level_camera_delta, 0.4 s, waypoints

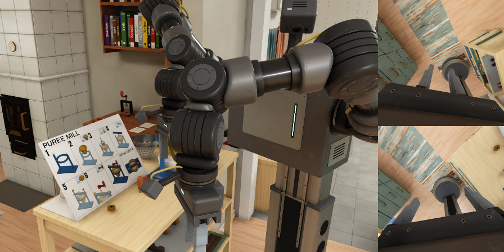R -34 363 784, 0 100 0, -51 0 86, 110. L 15 382 489, 0 100 0, -31 0 95, 36. Base. Camera 680, 0 32 95, 100 -1 0

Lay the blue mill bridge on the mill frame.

R496501498500500500500 L497502498500501500500 B500500445
